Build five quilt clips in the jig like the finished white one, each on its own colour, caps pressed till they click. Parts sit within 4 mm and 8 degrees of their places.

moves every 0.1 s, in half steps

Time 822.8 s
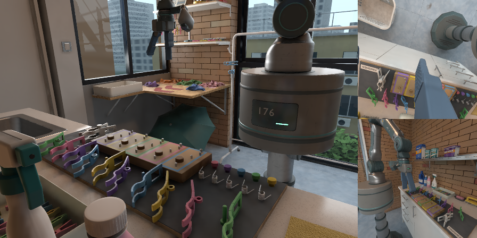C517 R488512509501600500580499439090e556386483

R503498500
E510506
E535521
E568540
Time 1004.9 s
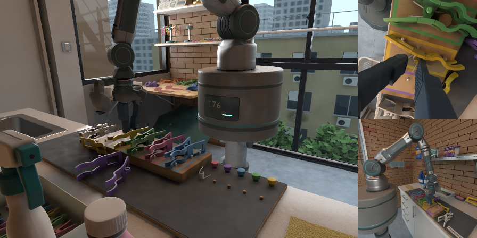C517 R454570448500600500438500422019e486416464

R507496505
R507498505
R507498505
hold
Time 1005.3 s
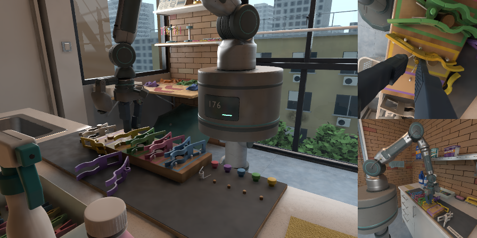C517 R455570449500600499438500422019e486416464

hold
R501498502
R492498506
R483496511
R476498519
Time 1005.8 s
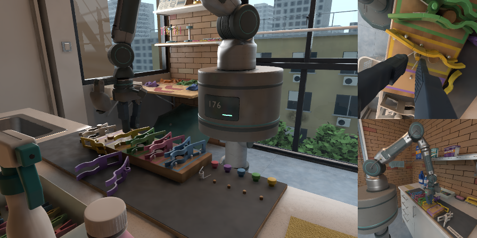C517 R453570450500600500438500422019e485416465

R476500521
R485506517
R497508505
R505506503
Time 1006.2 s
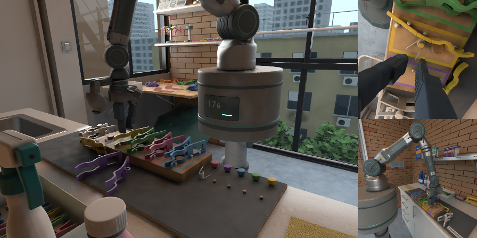C517 R449571453501600499438500422019e483418467

R509502505
R510498510
R510498510
R510498510
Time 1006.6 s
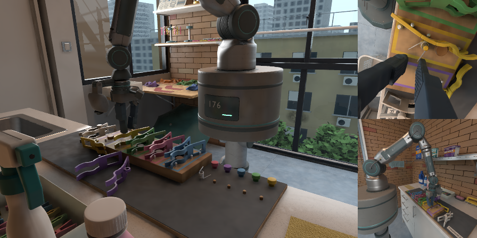C517 R450572455500600499438500422019e483418468

R511498507
R512496506
R512496503
R512498503
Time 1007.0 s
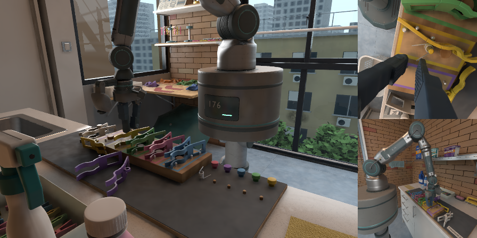C517 R452572456500600499438500422019e483417468

R512498503
R510498503
R508496501
R508496501
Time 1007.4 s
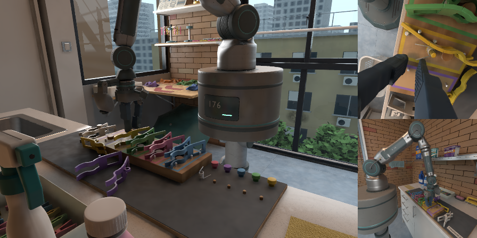C517 R454572456500600500438500422019e483417468

R508498501
R507498499
R507498499
hold
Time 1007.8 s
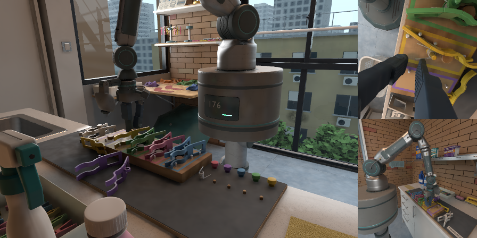C517 R455572456500600499438500422019e484416468

hold
hold
R504496499
R504496499503498500500
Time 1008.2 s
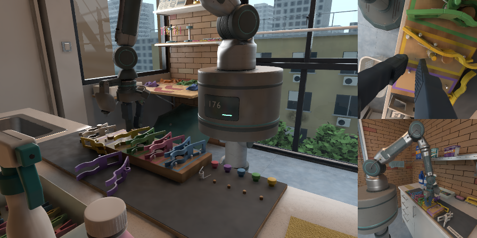C517 R455571456500600500438500422019e484416468

R506496501
hold
hold
R503496500
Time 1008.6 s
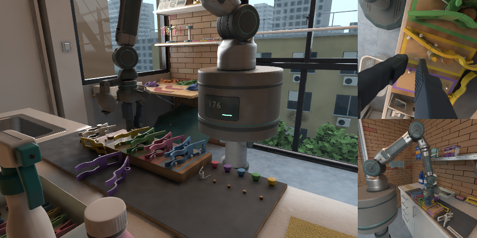C517 R455571456500600501438501421019e484416467

R501486502
R497476502500496500500
R486470501498478501500
R473470498498458501496
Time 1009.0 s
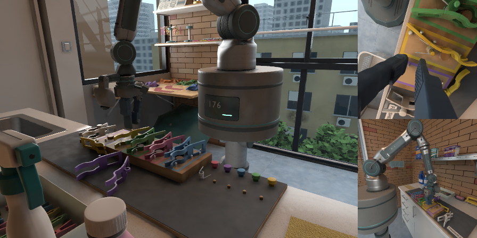C517 R453567456500600500448500415019e486413469

R469478497498442501500
R470486496498432501500
R474492495498428501500
R474492496499428502500
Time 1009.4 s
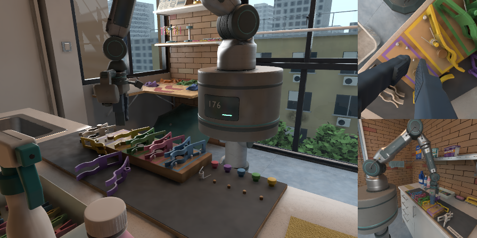C517 R446564455500600499495499400015e485413471

R475494497498428502500
R474494498498428500500
R474494496496426499500
R474494497496426499500
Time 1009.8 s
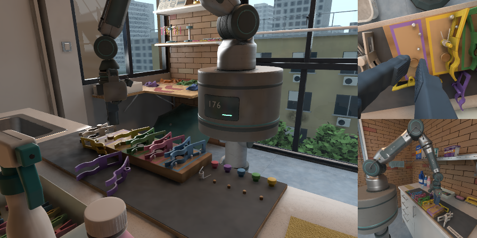C517 R440564454501600496547496412015e483415472

R475496497498428499500
R476498497498428499500
R477498496498428499500
R475496496499428499500
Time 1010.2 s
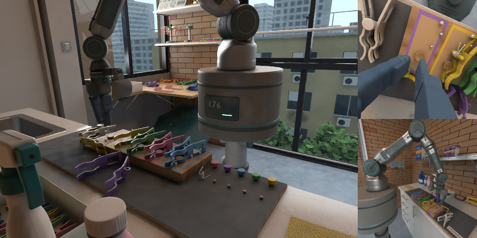C517 R434564454505600496585494448015e481418472

R474498498499428498500
R475498499499428498500
R474498499499428498500
R475500497500428498500
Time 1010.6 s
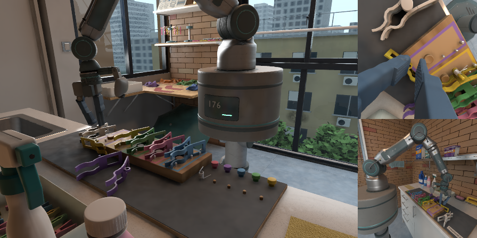C517 R428564453508600499600492499015e478422472

R476500498500428498500
R476500499500428498500
R474502499500428498500
R473502497501428498500
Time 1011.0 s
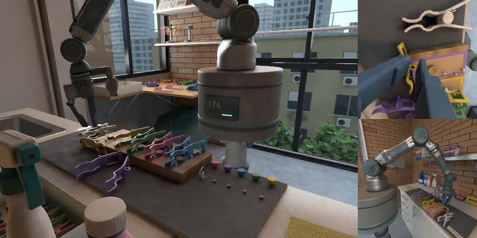C517 R422565453510599503586489550015e475427471

R474504498503428499500
R472506498503430499500
R474510498501442499500
R476512500502458499500
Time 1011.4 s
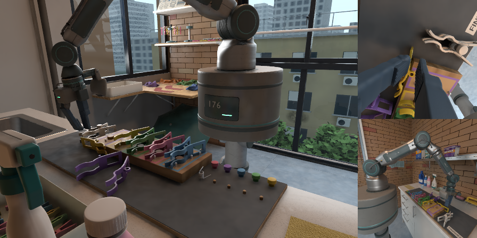C517 R416567452509599509554488583015e473432468

R486512500500478500500
R495508499501492502500
R502504499501498502500
hold
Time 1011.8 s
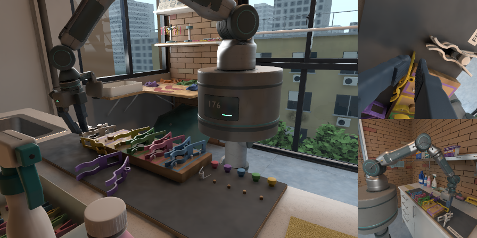C517 R414569452508599510547487587015e471435468

R503498501
hold
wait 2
R503508501498502501500
R501522502
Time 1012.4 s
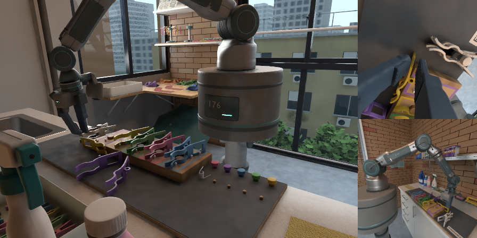C517 R414571452508599509548488587015e471436468

R501532502
R502534499
R501526497
R501518497
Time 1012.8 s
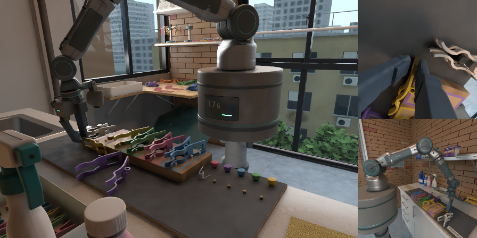C517 R413578452508599509548488587015e469441467

R502510499
R503504501
R503500501
R504498500500500500485
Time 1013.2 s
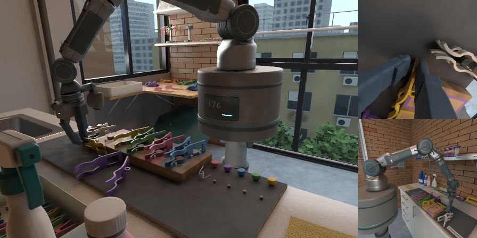C517 R413579452508599509548488587015e468443467

hold
hold
hold
hold
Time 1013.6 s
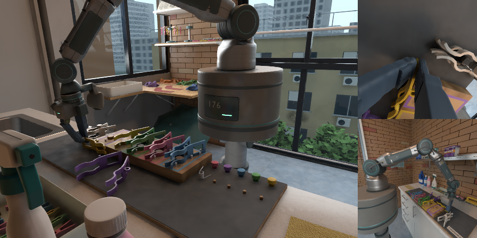C517 R414579452508599509548488587004e468443467

R499488498
R497476495
R500454496498502501500
R508436498498506501500
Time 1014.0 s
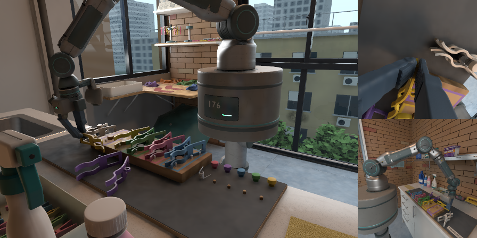C517 R413573451508599509549489586004e469440467

R528432505498522501500
R548440511498542501500
R562452514498558501500
R569462516497564502500
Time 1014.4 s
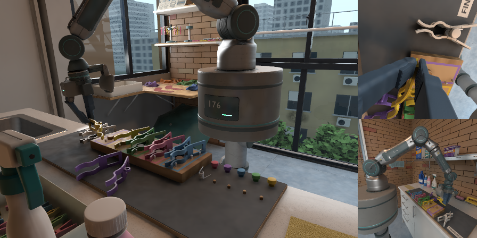C517 R423562453508600505575491565004e476426470

R574472517497568503500
R578478517499568502500
R578484518499568502500
R577488518501568503500
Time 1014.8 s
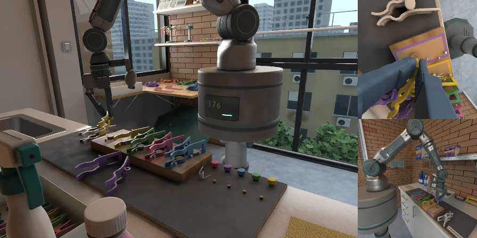C517 R439558457506600500598494521004e484414473

R578492518501568504500
R578496518499566504500
R576500518500560502500
R568506517502552502500
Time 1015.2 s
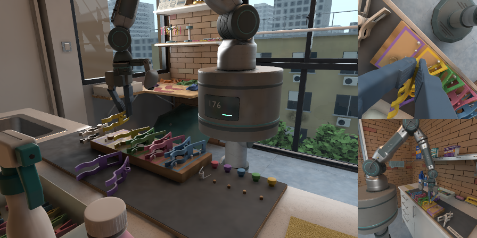C517 R454557460503600499597497474004e490407475

R552510512502534500500
R536510508500516500500
R520508503
R510506503500502500500
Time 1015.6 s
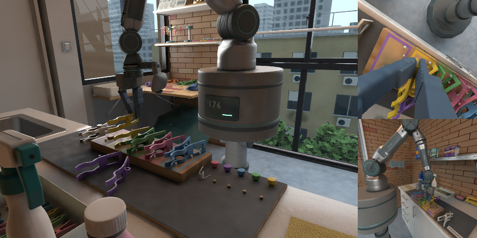C517 R461560461502600499593498463004e491406474

R505504502
hold
hold
R504498500
hold
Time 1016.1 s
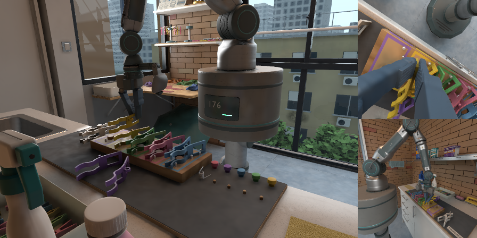C517 R461561462502600499593497463004e491406474

hold
R502506499
R504518499
R504526499
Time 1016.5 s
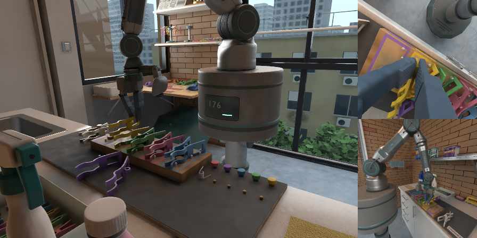C517 R461563461502600499593497463004e489408473

R504526499
R503526501498500501500
R503526501
R503524501
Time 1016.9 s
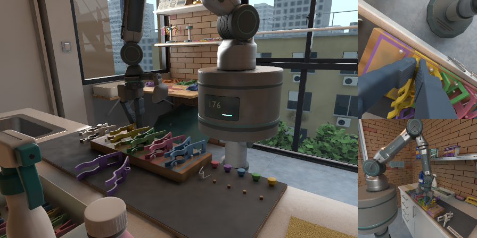C517 R461570461502600498593497463004e485413472

R502518499
R502510499
R503504501
hold
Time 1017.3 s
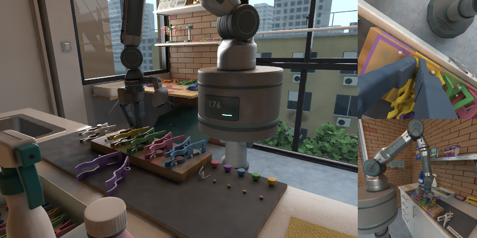C517 R461572461502600498593497463004e483415471

hold
hold
R503498501500500500510
R503498501500500500509
hold
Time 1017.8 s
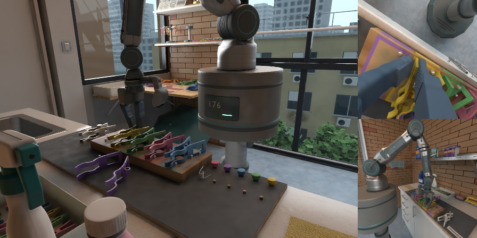C517 R461572461502600498593497463015e483415471

hold
hold
R504498499
R504492499
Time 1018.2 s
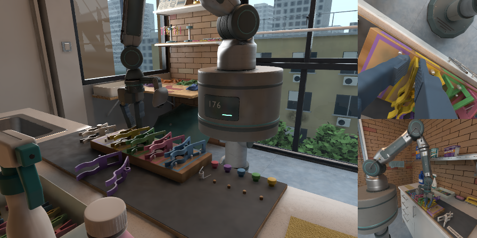C517 R461572461502600498593497463015e483415471

R506480500
R507462501
R504444500
R500442489500502500500
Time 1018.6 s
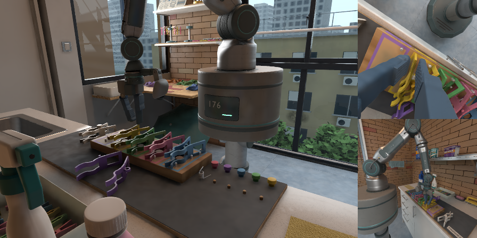C517 R461564461502600498593497462015e488410472

R496454467500506500500
R489472442500516500500
R482484416503526501500
R481494403503534501500
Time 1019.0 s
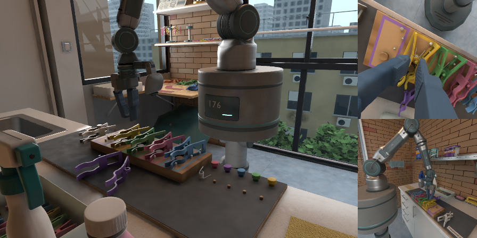C517 R458559447502600500586498450015e493407467

R480500399501536502500
R482506403498538501500
R481514405498536501500
R481522409498534501500
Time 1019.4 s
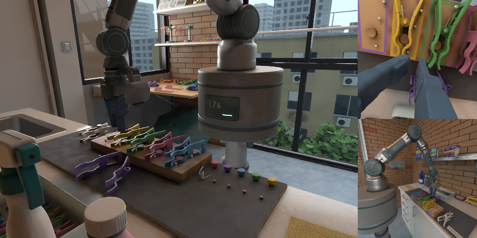C517 R453561426501600500570499428015e493413456

R483530419500532503500
R489532438499524501500
R495530462499512502500
R498522483499506502500
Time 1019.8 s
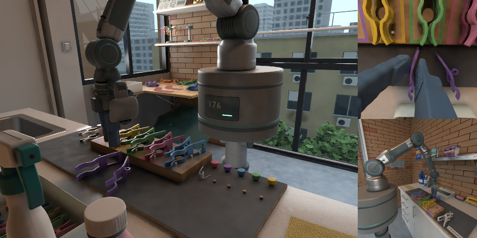C517 R450568415500600501558501419015e492422447

R501514496
R502506501
R502502501
hold
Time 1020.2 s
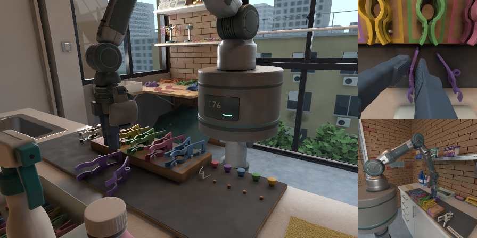C517 R450570414500600500558500418015e491424446

hold
hold
R502510501500498500500
R500522503
R500530503
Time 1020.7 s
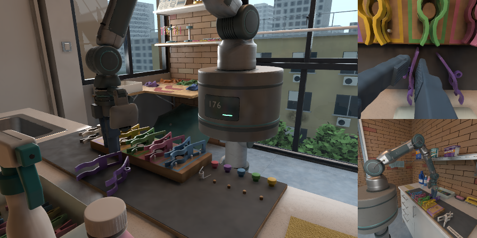C517 R450573414500600500559500419015e490426445

R502532504
R502526504
R500518503
R502508501
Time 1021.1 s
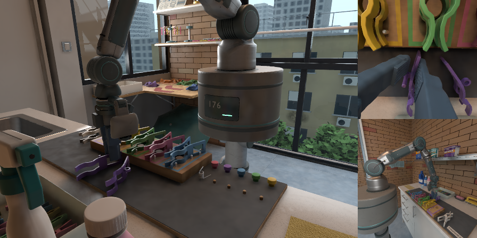C517 R450579415500600500559500419015e487431444

R502504501
hold
hold
R503498502500500500485
hold
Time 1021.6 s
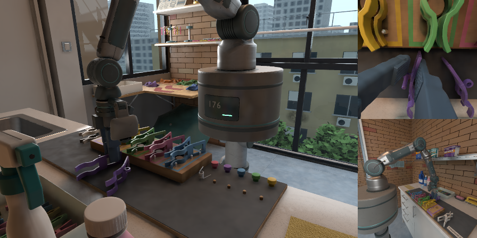C517 R449580415500600500559500419015e487431444

R503498500
R503498500
hold
hold
R503496502
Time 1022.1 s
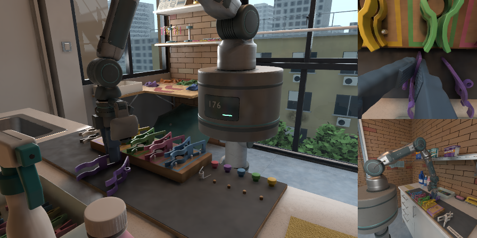C517 R449580415500600500559500419004e487431444

R503486502
R502472501
R502452501
R502436507
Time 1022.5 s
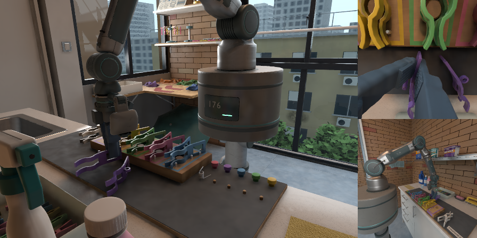C517 R449574415500600500559500419004e489427445

R506432529
R504438555
R504450580498500499500
R504462592
